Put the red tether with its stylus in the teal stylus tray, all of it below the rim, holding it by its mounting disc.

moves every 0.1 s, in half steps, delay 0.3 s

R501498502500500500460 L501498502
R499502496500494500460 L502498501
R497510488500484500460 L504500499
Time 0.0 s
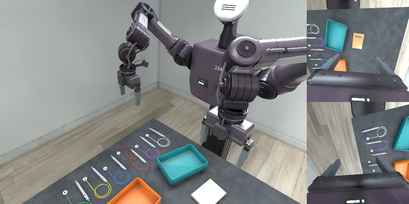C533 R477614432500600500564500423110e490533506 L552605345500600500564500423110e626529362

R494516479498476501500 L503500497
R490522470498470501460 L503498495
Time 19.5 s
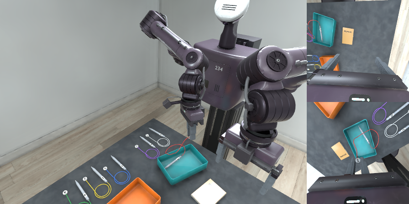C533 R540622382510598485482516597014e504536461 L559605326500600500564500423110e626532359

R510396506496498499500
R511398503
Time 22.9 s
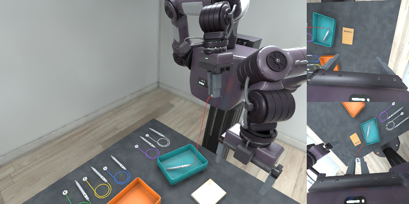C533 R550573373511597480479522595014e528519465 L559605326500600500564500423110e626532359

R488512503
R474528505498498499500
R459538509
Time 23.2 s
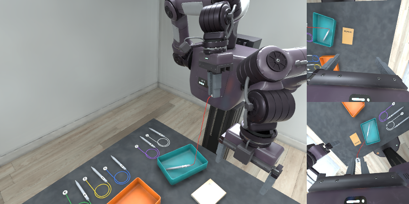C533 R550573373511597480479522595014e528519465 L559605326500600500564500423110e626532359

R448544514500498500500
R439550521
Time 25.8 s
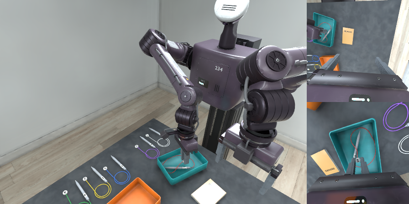C533 R538658381506599490469511594014e503552447 L559605326500600500564500423110e626532359

hold
R498510507
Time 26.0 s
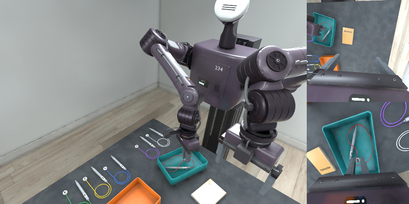C533 R539658383505599491469510595014e504552447 L559605326500600500564500423110e626532359

R497520513
R499518511
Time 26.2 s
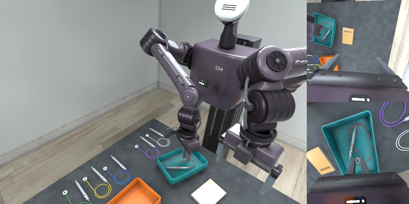C533 R539658383505599491469510595014e504552447 L559605326500600500564500423110e626532359

R500512506
hold
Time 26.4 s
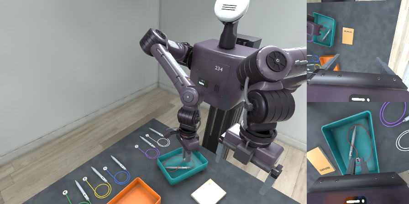C533 R539659383505599491469510595014e503552447 L559605326500600500564500423110e626532359

hold
hold
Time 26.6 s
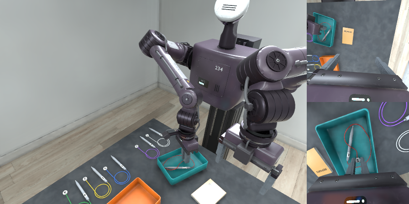C533 R539661384505599491469510595014e503553447 L559605326500600500564500423110e626532359

R501498502500500500512
hold
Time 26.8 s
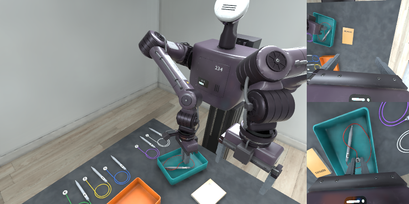C533 R539662384505599491469510595014e503554447 L559605326500600500564500423110e626532359

hold
hold
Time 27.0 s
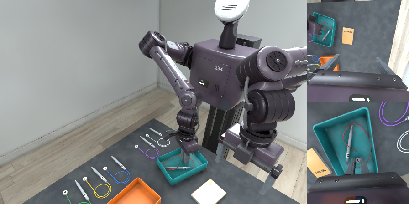C533 R539662384505599491469510595014e503554447 L559605326500600500564500423110e626532359

hold
hold
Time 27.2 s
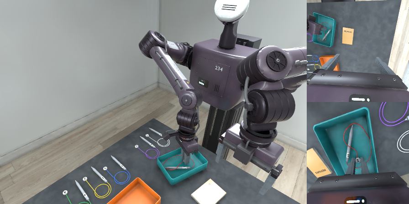C533 R539662384505599491469510595018e503554447 L559605326500600500564500423110e626532359

R499492504
R499480504
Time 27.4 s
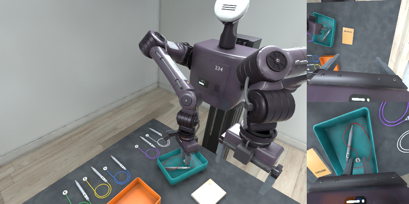C533 R539662384505599491469510595026e503554447 L559605326500600500564500423110e626532359

R498452507
R496420509
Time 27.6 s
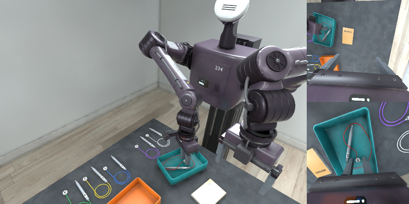C533 R539662384505599491469510595026e503554447 L559605326500600500564500423110e626532359

R495398512
R497392511e508444537
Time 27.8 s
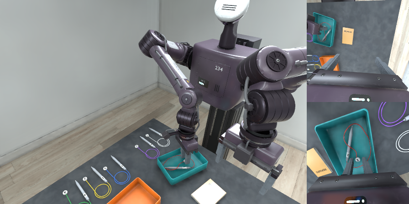C533 R538660384505599491469510595026e503553448 L559605326500600500564500423110e626532359

R498404509e513450532
R498422507
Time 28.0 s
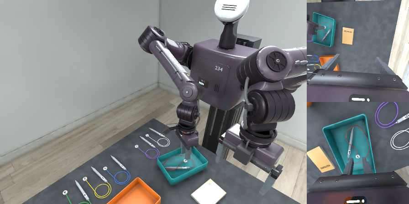C533 R538649385505599491469510595026e502545453 L559605326500600500564500423110e626532359

R499450504
R499478504
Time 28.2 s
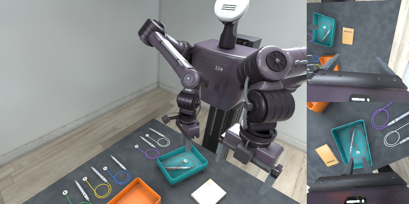C533 R537637386505599491469510595026e503539458 L559605326500600500564500423110e626532359

hold
hold
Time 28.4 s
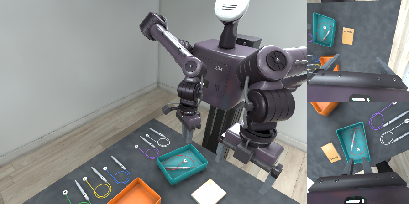C533 R537630387505599491469510595026e504537460 L559605326500600500564500423110e626532359

hold
hold
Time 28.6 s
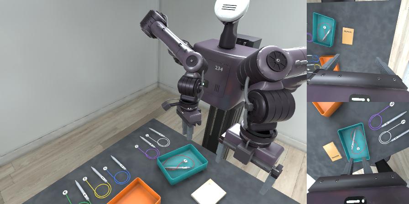C533 R537629387505599491469510595026e504536460 L559605326500600500564500423110e626532359

hold
hold
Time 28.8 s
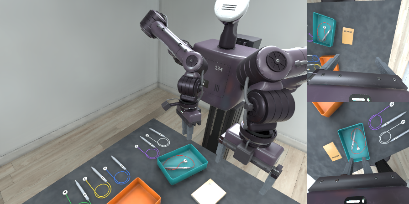C533 R537629387505599491469510595026e504536460 L559605326500600500564500423110e626532359

hold
hold
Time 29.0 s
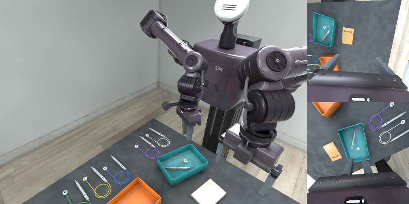C533 R537629387505599491469510595026e504536460 L559605326500600500564500423110e626532359

hold
hold
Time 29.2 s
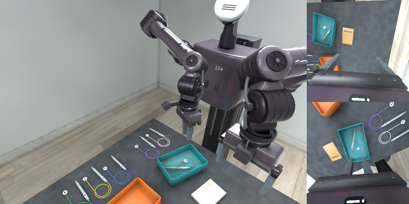C533 R537629387505599491469510595026e504536460 L559605326500600500564500423110e626532359

hold
hold
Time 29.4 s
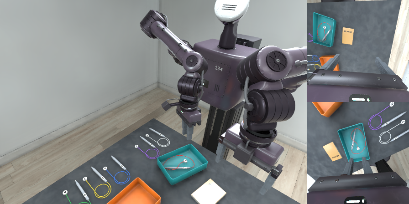C533 R537629387505599491469510595026e504536460 L559605326500600500564500423110e626532359

done
